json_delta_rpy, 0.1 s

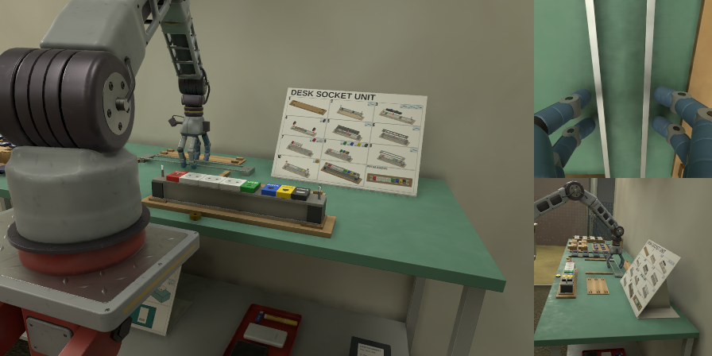R 930 175 20, 0 0 -100, 100 1 0, 66, tips 18 -41 147, 18 41 147, -18 41 147, -18 -40 147. Base. Camera -65 -368 322, 91 27 -30, 30 -95 4

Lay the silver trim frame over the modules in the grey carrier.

{"arm": {"grip": 0.49, "thumb": {"thumb_x": 0.0, "thumb_y": 4.3, "thumb_z": 0.0}, "index": {"index_x": 0.0, "index_y": -3.2, "index_z": 0.0}, "middle": {"middle_x": 0.0, "middle_y": -3.1, "middle_z": 0.0}, "ring": {"ring_x": 0.0, "ring_y": 4.7, "ring_z": 0.0}}}
